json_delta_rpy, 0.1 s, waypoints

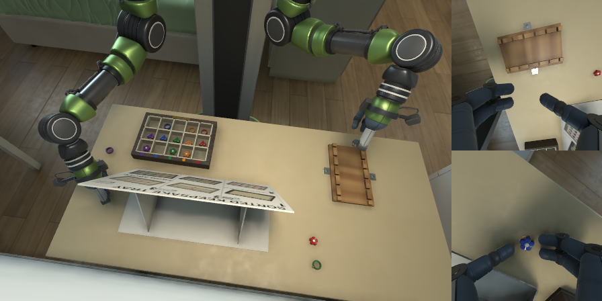R 495 -312 5, 0 0 -100, -81 -58 0, 34, tips 0 -26 130, 12 25 130, -12 25 130. L 323 379 171, 0 0 -100, 95 -30 0, 36, tips 0 27 129, 12 -26 131, -12 -26 131. Base. Camera 716 54 730, -48 -3 -88, -11 99 3

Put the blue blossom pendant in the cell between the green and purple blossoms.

{"right": {"position": {"x": 0.0, "y": 0.0, "z": -2.0}, "rotation": {"roll": 0.1, "pitch": 0.0, "yaw": -0.5}, "grip": 0.19, "thumb": {"thumb_x": 0.0, "thumb_y": 5.0, "thumb_z": 0.0}, "index": {"index_x": 0.0, "index_y": -5.0, "index_z": 0.0}, "middle": {"middle_x": 0.0, "middle_y": -5.0, "middle_z": 0.0}}, "left": {"position": {"x": -0.1, "y": 0.7, "z": -0.3}, "grip": 0.28, "thumb": {"thumb_x": 0.0, "thumb_y": -0.6, "thumb_z": 0.4}, "index": {"index_x": 0.0, "index_y": 0.4, "index_z": -0.1}, "middle": {"middle_x": 0.0, "middle_y": -0.2, "middle_z": 0.5}}, "base": {"forward": 0.5, "left": 0.1, "turn_left": 0.0}}
